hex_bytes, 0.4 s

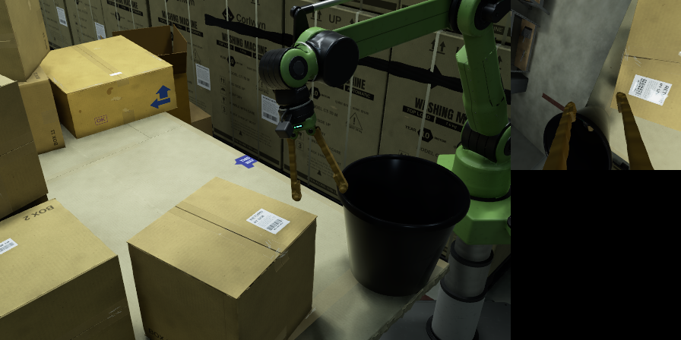R 119 610 879, 28 94 -21, -94 31 16, 80. Camera 1912, -1 54 84, 100 2 0

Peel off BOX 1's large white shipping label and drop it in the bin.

8B798F84A6AD6BD2BA350
